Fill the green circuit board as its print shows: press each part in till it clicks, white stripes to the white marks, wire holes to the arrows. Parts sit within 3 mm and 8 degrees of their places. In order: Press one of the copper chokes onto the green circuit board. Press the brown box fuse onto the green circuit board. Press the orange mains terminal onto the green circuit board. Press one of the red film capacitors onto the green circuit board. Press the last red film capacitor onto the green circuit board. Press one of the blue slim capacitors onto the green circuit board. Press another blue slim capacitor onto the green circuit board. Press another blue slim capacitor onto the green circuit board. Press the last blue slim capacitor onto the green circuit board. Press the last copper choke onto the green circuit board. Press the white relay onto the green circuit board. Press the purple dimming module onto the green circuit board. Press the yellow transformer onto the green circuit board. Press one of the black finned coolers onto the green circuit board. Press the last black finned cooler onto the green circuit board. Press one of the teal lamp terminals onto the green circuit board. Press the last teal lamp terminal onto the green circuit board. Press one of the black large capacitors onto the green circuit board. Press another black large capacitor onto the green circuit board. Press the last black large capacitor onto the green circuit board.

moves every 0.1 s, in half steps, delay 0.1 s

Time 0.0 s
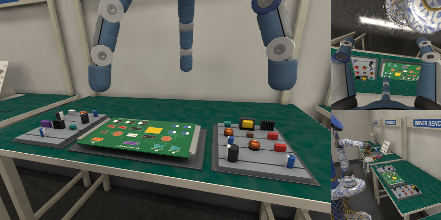C519 R506504294500600500420500560142t500418647i571541647m429541647e443435244

hold
R502500501t500506500i495497500m505497500
R502500504t500512500i490494500m510494500
R502500504t500511500i490494500m510494500
Rt500509499i491495499m509495499
Rt500506500i491495500m509495500
Rt500505500i490495500m510495500
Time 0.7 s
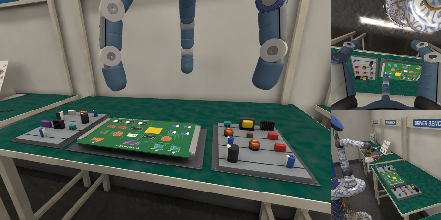C519 R507504295500600500420500560122t500431647i559534647m441534647e443435245

Rt500506500i490494500m510494500
Rt500507500i490494500m510494500
Rt500508500i490494500m510494500
Rt500508500i490494500m510494500
Rt500508500i490494500m510494500
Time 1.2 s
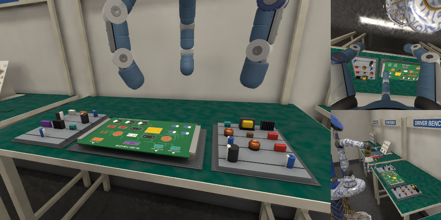C519 R507504295500600500420500560093t500441647i545526647m455526647e443435245

Rt500508500i490494500m510494500 B504502500
Rt500509500i489494500m511494500 B511505500
Rt500510500i489494500m511494500 B520509500
Rt500512500i490494500m510494500 B528512500
Rt500512500i495497500m505497500 B535515500
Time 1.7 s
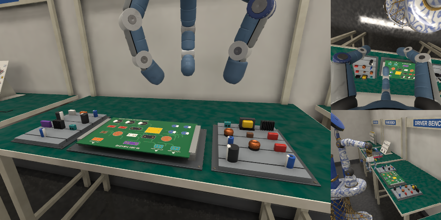C519 R508504300500600500420500560061t500454647i530517647m470517647e444435250

Rt500512500i496498500m503498500 B540517500
Rt500504500i496498499m504498499 B542519500
Rt500512496i483490493m517490493 B543519501
Rt500504500i500499500m501500500 B542518501
Rt500507499i495497498m506497498 B539517500
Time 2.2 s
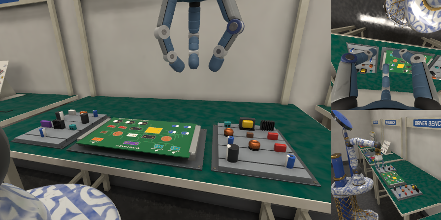C519 R513504323500600500420500560036t500469646i520512646m480512646e450435273

Rt500500502i508505503m492505503 B533515500
B526512500
B518508500
Rt500499500 B509504500
hold
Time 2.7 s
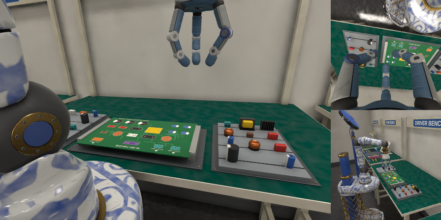C519 R517504341500600500420500560036t500473647i522513646m478513646e454435291

hold
hold
hold
hold
R502500501
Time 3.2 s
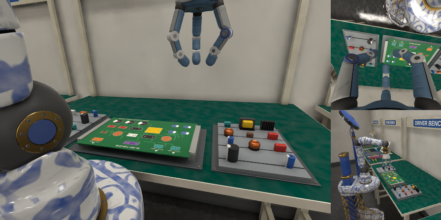C519 R517504342500600500420500560038t500473647i523513647m477514647e454435291

R506506506
R514512515500502500500
R531524537500504500500
R550534557500506500500
R562544572500508500500
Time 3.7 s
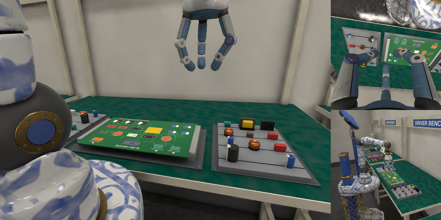C519 R522508348499600499421500561038t500473647i523513647m477514647e457434297

R568552578501508498500
R569560580501508498500
R569566580503510499500
R570570579503510499500
R567572575501508498500
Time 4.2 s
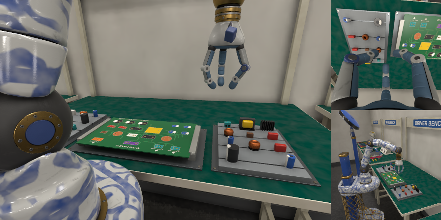C519 R541524369499600499426500568038t500473647i523514647m477514647e474440323

R554574562501506498500
R539572544503506499500
R521568524
R508566510
R502562501
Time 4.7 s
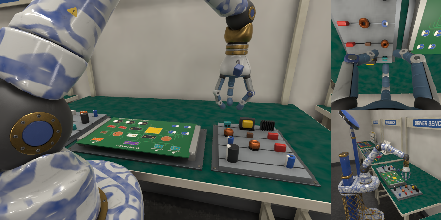C519 R552543382499600499430500571038t500473647i523514647m477514647e488452340

R500554500
R500546500501500498500
R500538500
R500526500
R500516500
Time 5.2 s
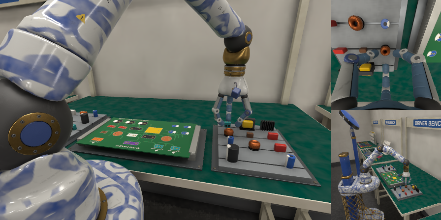C519 R552557382499600500430500571038t500473647i523514647m477514647e491456343

R500508500
R500504500
hold
hold
hold
R499510497e498504508
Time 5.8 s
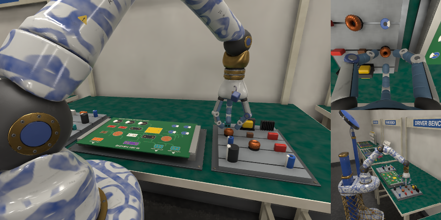C519 R552559382499600500430500571038t500473647i523514647m477514647e492456344

R500522496
R501524498
R501522498t500503500i498499500m502498500
R500516500t500505500i496497500m504497500
R502508501
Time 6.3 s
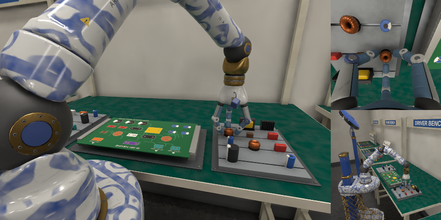C519 R552563381499600500430500571037t500473647i523513647m477514647e493458345

R500502500t500505500i496497500m504498500
Rt500505500i496498500m504498500
R500500500t500500501i495498500m504498500
Rt500504498i494496497m506496497
Rt500512494i484490491m516491491
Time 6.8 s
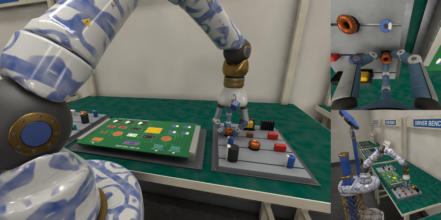C519 R552565381499600500430500571027t500478647i519511647m481511647e493459346

Rt500520489i475486484m525486484
R500498500t500521489i474486483m526486483
R498486499m525486484
R496470500
R479452497
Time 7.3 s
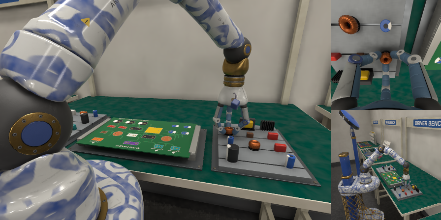C519 R552563381499600500430500571024t500480646i517510646m483510646e493458345

R456440492
R420442485
R390450481
R375468479
R373490478
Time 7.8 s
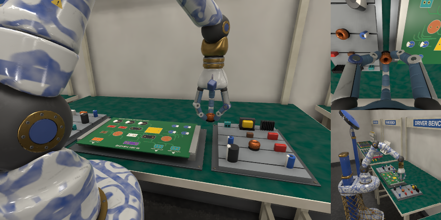C519 R532549378500600501430500571024t500480646i517510646m483510646e479446336

R373510478
R380522480497500501500
R407530484
R439534489
R469530493
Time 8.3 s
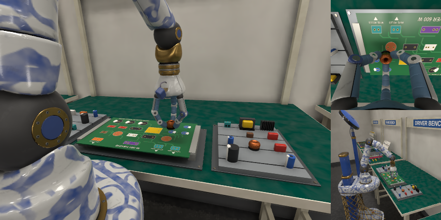C519 R502553373501600500430501571024t500480646i517510646m483510646e465438323

R489522498
R500514500
R500506500
hold
R500500500
hold
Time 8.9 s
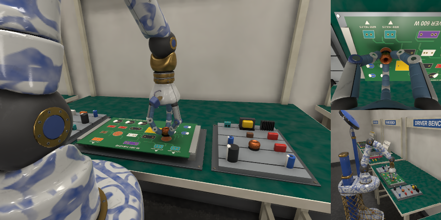C519 R499558372500600499430501571024t500480646i517510646m483510646e465439325

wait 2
R500502500
R500506500
R500508500
R500508500
R500508500
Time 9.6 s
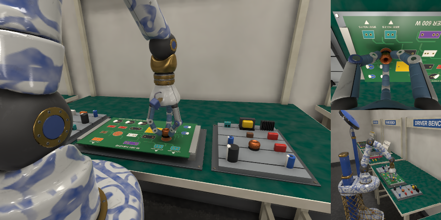C519 R499559372500600499430500571024t500480646i517510646m483510646e466439326

hold
R500502500
hold
hold
hold
R500506500t500528483i465480472m534480472
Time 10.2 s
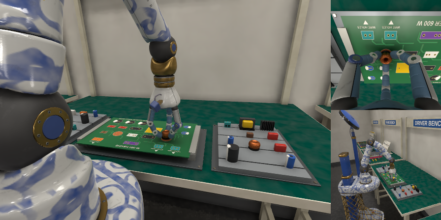C519 R499561372500600499430500571024t500480646i517510646m483510646e466439327

R500514500t500532480i462478466m538478466
R500516500t500532479i461477465m539477465
R500518500m538478466
R500522500i461478466
R500524500
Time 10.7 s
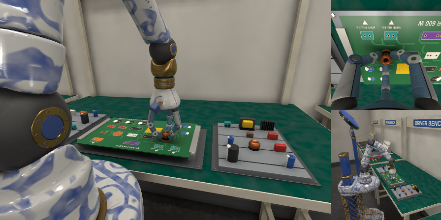C519 R499562372500600500430500571023t500481645i517509645m483509645e466440328

hold
hold
R500514500
R500506500
R500502500
R500498500
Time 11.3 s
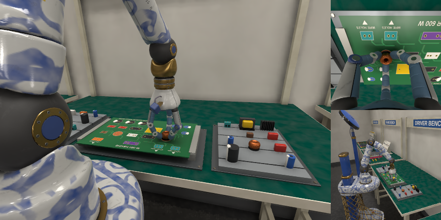C519 R499562372500600499430500571023t500481645i517510645m483509645e466440328

hold
R500498500
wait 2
R500496500t500517491i477487486m522487486
Rt500500499i499500500m501500500
Rt500499500i501500500m499500500
Rt500499500i501501500m499500500
Rt500499500i501501500m499500500
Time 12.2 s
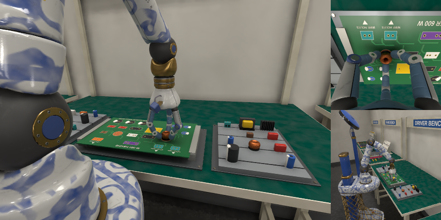C519 R499561372500600499430500571028t500478646i519511646m481511646e466440327

Ri500500499m500500499
R500496500
R501484498
R503472499
R514460499500506500500t500501500
R534456502500516500500t500501500i501501500m500501500
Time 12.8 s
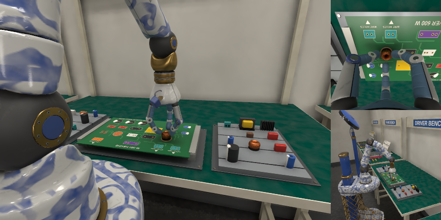C519 R500557372500600499430500572029t500477645i520511645m480511645e465439325

R572470503500532500500t500499501i502501501m498501501
R608486506500546500500t500497501m498502501e528518542
R627496506500554500500i502501501
R631498506500558500500
R634500505500560500500t500499500
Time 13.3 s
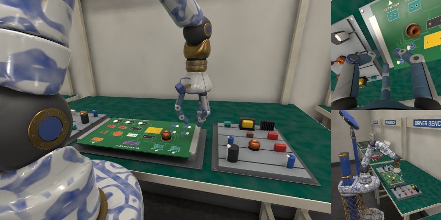C519 R526551373499600499463500593033t500476646i522512646m479512646e471442331

R634504505501560498500t500499500
R632514504501558498500
R626522503501556498500
R600532504501544498500
R566538502501530498500
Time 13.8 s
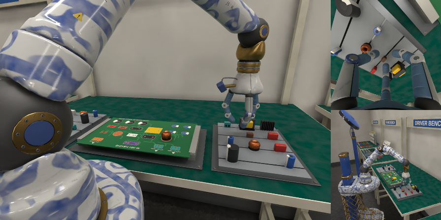C519 R561554375498600499516501599034t500475646i522512646m479513646e491457345

R534532502502516497500
R511524502
R502512501
R500506500
hold
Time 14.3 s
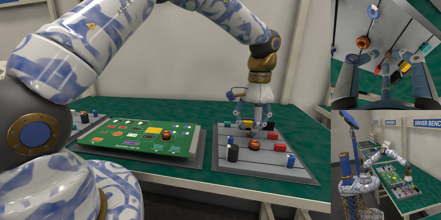C519 R568560375500600500526500597034t500475646i522512646m479513646e499465348

hold
hold
R500508500500498500500
R500516500500496500500
R500518500
R498516499t500502500i498499500m501499500
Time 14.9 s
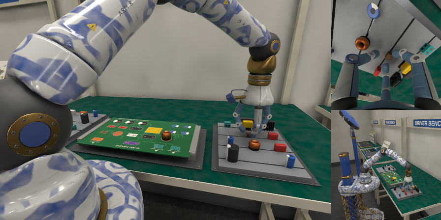C519 R568563375500600500525500597034t500475646i522512646m479513646e499465348

R500512500t500508500i493496500m506496500
R500508500t500505500i497498500m503498500
Rt500504499i494497498m505497499
R500500500t500501500i498499500m501500500
Rt500504500i496498500m503498500
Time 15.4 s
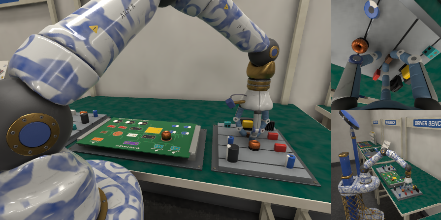C519 R567565375500600500524500597024t500480646i518510646m482510646e500466349

Ri501501501m499501501
Rt500504500
R501500503t500501499i496498498m503499498
Rt500503498i491495496m508496496
R500500500t500507497i487493494m513493495
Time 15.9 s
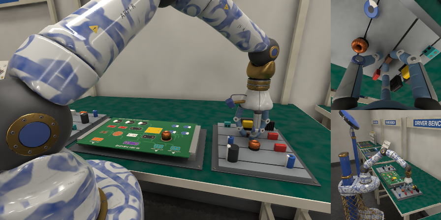C519 R568565375500600500524500597021t500485646i517509647m482510646e500466349

Rm512494495
Rt500504498
Rt500501499
R498496499t500502499i487495494m513496494
R498486499t500503498i485494493m514495493
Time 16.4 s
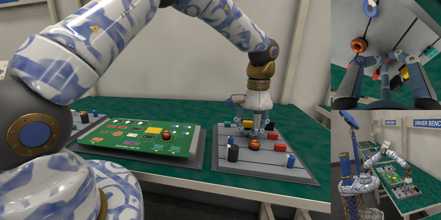C519 R568565375500600500524500597013t500491643i515506646m484506646e500466349

R496472500m515494493
R478454501e472476497
R456442504i485496493m515495493e453460493
R421442507m515496493
R392450510
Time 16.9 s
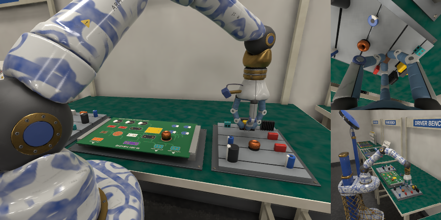C519 R563556376500600500524500597012t500491643i515504645m484505645e494460348

R376470513497500501500
R372488512i484497493
R372496512499502502500t500503499
R370498511
R370500511
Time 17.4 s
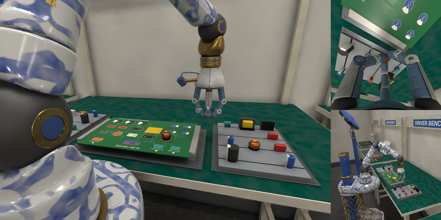C519 R530549379501600500525499597012t500491643i515504646m484505645e472445338

R370500511i484497492
R370500511
R372500512
R372500512499502502500
R372500512
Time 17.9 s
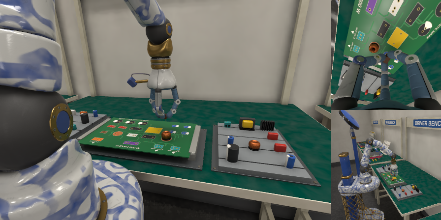C519 R494549382501600500525500597012t500491643i515504646m484505645e459438326

R370500511
R370502511
R373512513m515497493
R382524511499502502500
R409532509e464510525
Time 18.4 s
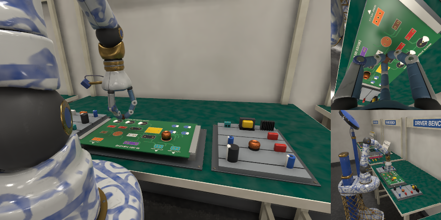C519 R459550385501600500526500597012t500491643i515504646m484505645e452437322

R439534505
R469530505
R492522502
R500512500
R500506500
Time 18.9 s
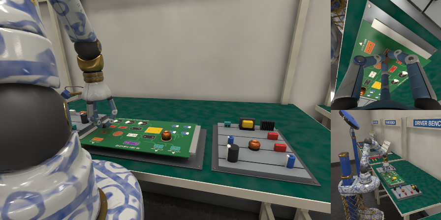C519 R444558387501600499527500596012t500491643i515504646m484505645e445440328

hold
Ri483498492
Rm516497493
hold
Rt500502499
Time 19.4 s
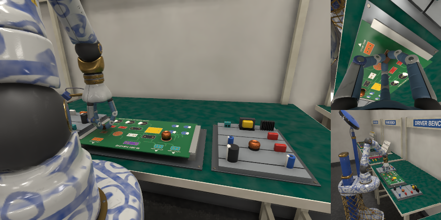C519 R444559387500600500527500596012t500491643i514505646m484505645e445440328

hold
R500500500
R500502500
R499504502
R499506502
R500508500
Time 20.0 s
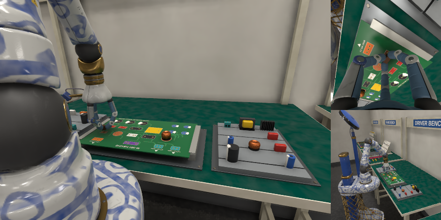C519 R444560387500600500527500596012t500491643i514505646m484506646e445440329

R501508498
R500506500
hold
R500504500
hold
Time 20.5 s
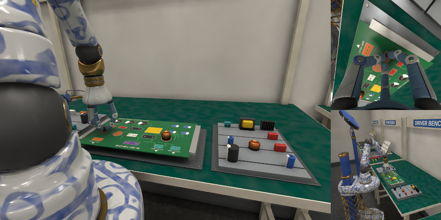C519 R444561387500600500527500596011t500491643i514505645m484506646e444440330

hold
R500508500t500504498i481496490m519496490
R500512500t500507497i477493487m523493487
R500514500t500507496i476493486m524493487
R501514498
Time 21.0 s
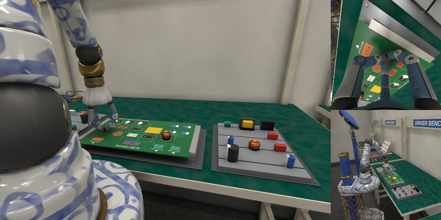C519 R444562387500600500527500596010t500492642i514505645m484505645e444441330

R501514498t500506497
R500512500
hold
Rm524494487
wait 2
R500506500
R500502500
R500498500
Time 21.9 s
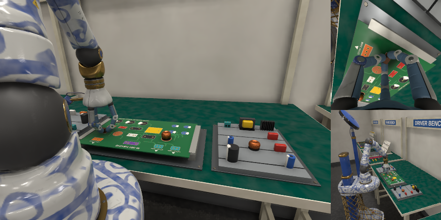C519 R444563387500600500527500596010t500492642i514504645m484505645e444441331

R500496500i476494486
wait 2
Rt500503498i487496494m513496494
R500500500t500500499i499500500m501500500
Rt500499500i501500500m499500500
Rt500499500i501501500m499501500
Rt500498500i501501499m499501499
Rt500497500i502502500m498502500
Rt500491501i505505500m496505500
Rt500490503i504506501m496506501
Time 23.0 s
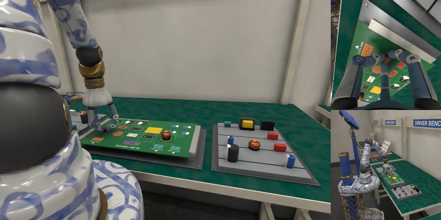C519 R444562387500600500527500596017t500489643i517506645m481506645e444441331

Rt500491503m498504501
R500496500t500493502i503504501m499503501
R500486500t500495501
R497472505
R483458520
